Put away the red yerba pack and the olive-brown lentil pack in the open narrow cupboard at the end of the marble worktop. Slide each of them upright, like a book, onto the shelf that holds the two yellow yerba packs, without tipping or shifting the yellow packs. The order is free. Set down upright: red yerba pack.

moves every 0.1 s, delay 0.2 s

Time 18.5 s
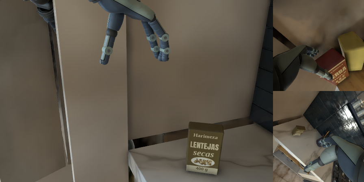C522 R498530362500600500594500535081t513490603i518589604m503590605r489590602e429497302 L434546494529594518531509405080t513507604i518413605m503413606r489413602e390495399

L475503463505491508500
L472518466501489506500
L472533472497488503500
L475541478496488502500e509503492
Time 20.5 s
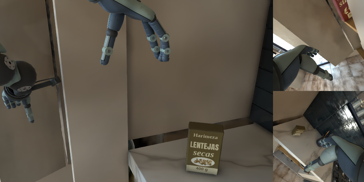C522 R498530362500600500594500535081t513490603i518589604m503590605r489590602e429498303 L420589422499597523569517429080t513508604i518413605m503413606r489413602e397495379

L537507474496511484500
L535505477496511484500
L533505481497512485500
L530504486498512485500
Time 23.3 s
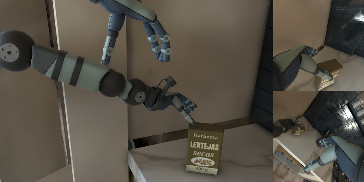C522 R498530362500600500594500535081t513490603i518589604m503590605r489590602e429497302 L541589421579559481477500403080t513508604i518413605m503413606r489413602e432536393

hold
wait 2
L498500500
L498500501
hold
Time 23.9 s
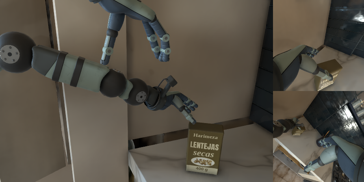C522 R498530362500600500594500535081t513490603i518589604m503590605r489590602e429497302 L541589421579558481477500403080t513508604i518413605m503413606r489413602e432536393

hold
hold
L502504497500500501500
L506511494501500502500
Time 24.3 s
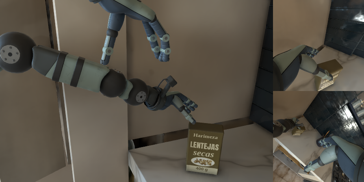C522 R498530362500600500594500535081t513490603i518589604m503590605r489590602e429497302 L541589421579558481477500403080t513508604i518413605m503413606r489413602e432536393

L509516493501500503500
L511517493501500502500
L511518494501500501500
L511518496
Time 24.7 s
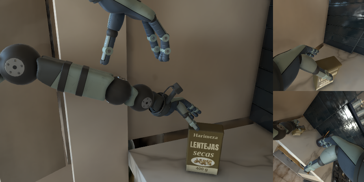C522 R498530362500600500594500535081t513490603i518589604m503590605r489590602e429497302 L545596419577561482477500403080t513508604i518413605m503413606r489413602e435546391

L508515502500499500500e504555493
L505510498e501550495
L501503493500501499500e500532498
L498499494
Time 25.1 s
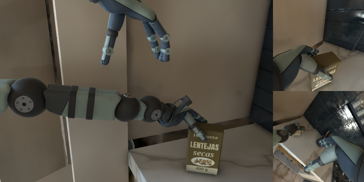C522 R498530362500600500594500535081t513490603i518589604m503590605r489590602e429497302 L550603419576562483478500402080t513508604i518413605m503413606r489413602e437566388

hold
hold
hold
hold
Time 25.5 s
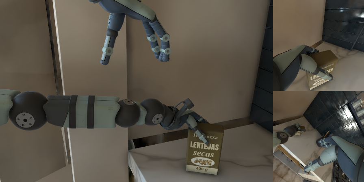C522 R498530362500600500594500535081t513490603i518589604m503590605r489590602e429497302 L550603417577562482477500403080t513508604i518413605m503413606r489413602e437569388

Lt500495500i500502500m500503499r500504500
Lt500493500i500504500m500504499r500505500
Lt500494500i500504500m500505500r500505500
Lt500494500i500505500m500506500r500505500
Lt500494500i500505500m500506500r500505500
Lt500494500i500505500m500505500r500505500
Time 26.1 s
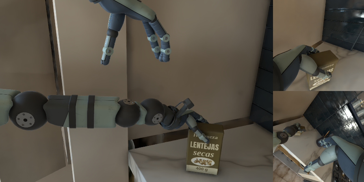C522 R498530362500600500594500535081t513490603i518589604m503590605r489590602e429497302 L550603417577562482477500403072t513502604i517418605m503417605r489417602e437569388

Lt500494500i500505500m500505500r500505500
L496499499t500494500i500505500m500505500r500505500
Lt500494500i500505500m500505500r500505500
Lt500495500i500505500m500505500r500505500
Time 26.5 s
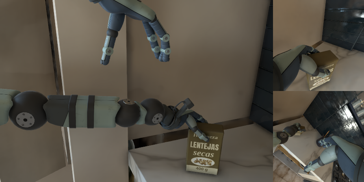C522 R498530362500600500594500535081t513490603i518589604m503590605r489590602e429497302 L550603417577562482477500403057t513495604i517424605m503424605r489424602e437569388

Lt500495500i500505500m500505500r500505500
Lt499500500i500505500m500505500r500505500
Lt500501500i500501500m500505500r500505500
Lt500489499i500505500m500502500r500504500
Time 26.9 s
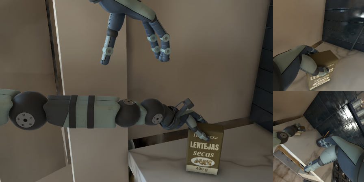C522 R498530362500600500594500535081t513490603i518589604m503590605r489590602e429497302 L550603417577562482477500403048t513490604i517430605m503430605r489430602e437569388

Lt502475496i500511499m500504499r500502500
Lt502466491i500517497m500507498r500503500
Lt502468492r501504499
Lt502468491i500519496m500510498
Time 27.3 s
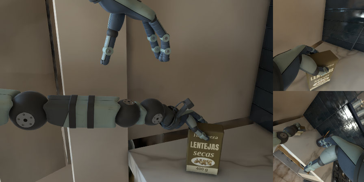C522 R498530362500600500594500535081t513490603i518589604m503590605r489590602e429497302 L550603417577562482477500403044t513488604i517432605m503431605r489432602e437569388

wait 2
Lr500504500
hold
L496497500
L497489500e501486501
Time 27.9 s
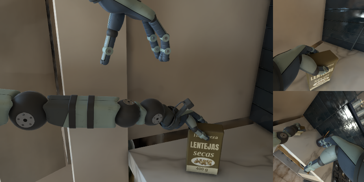C522 R498530362500600500594500535081t513490603i518589604m503590605r489590602e429497302 L550603417577562482477500403043t513488605i518432605m503432605r490432602e437569388

L495481501500499500500
L484481504500494499500
L472489505500490500500
L464494505500488500500e494459500
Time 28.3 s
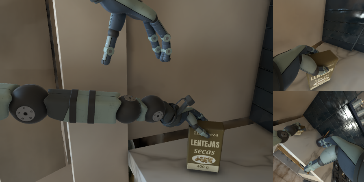C522 R499530362500600500594500535081t513490603i518589604m503590605r489590602e429496302 L550600418577562482478500403043t513488605i518432605m503432605r489432602e437562387

L456497507500487500500e491462503
L449499506500488501500
L446497505500489501500
L444498502500490500500
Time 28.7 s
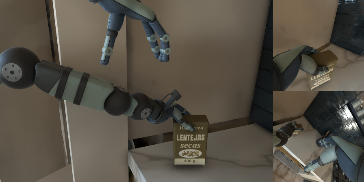C522 R498530362500600500594500535081t513490603i518589604m503590605r489590602e428497302 L537598421579561495494500400043t512488605i518432605m503432605r489432602e434541387

L443496500500490500500
L444494499500490500500
L445491495500490500500
L447488491500490501500
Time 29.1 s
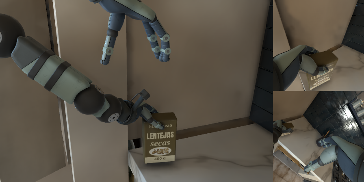C522 R498530362500600500594500535081t513490603i518589604m503590605r489590602e429497302 L514597422579561507509500400043t512488605i518432605m503432605r489432602e427524388

L448483488500489501500
L450479485500488500500
L451476484500487500500
L451475484500487500500
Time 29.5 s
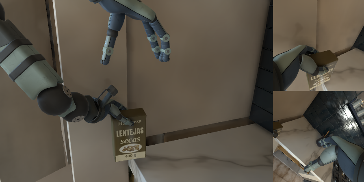C522 R498530362500600500594500535081t513490603i518589604m503590605r489590602e429497302 L489590419576562520525500403043t512488605i518432605m503432605r489432602e417510383

L451475485500487500500
L452477486499487500500
L451478487499486501500
L449480487500484501500
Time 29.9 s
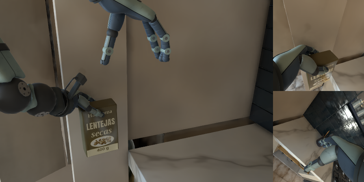C522 R498530362500600500594500535081t513490603i518589604m503590605r489590602e429497302 L468580412572561533542500409043t512488605i518432605m503432605r489432602e407501376

L449484487500482500500
L452489490499481500500
L459495499499480500500
L466500508499480501500
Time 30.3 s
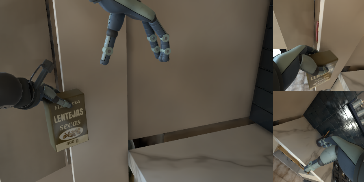C522 R498530362500600500594500535081t513490603i518589604m503590605r489590602e429497303 L447572408563561548561500421043t512488605i518432605m503432605r489432602e396495371

L472502516500480501500e500501494
L475502522500480501500e502501496
L478498529500480500500e505502509
L480497537499482500500t504468491i499518497e506501517
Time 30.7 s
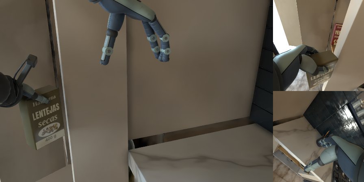C522 R498530362500600500594500535081t513490603i518589604m503590605r489590602e429497303 L435572411549562562578500438043t512488605i518432605m503432605r489432602e395495370

L480496545500486500500e502500514
L480495548500489500500e500499517
L478495548500493500500
L478497548e495498522
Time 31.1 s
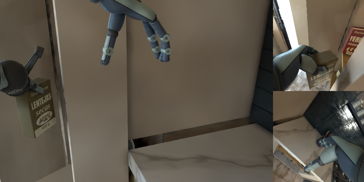C522 R498530362500600500594500535081t513490603i518589604m503590605r489590602e429497303 L424571430530562573593500462043t513488605i517432605m503432605r489432602e396495377

L480498549500501500500e495498520
L483498550500504500500e493499526
L489497551501509500500e488500534
L495495547501513500500e482500533
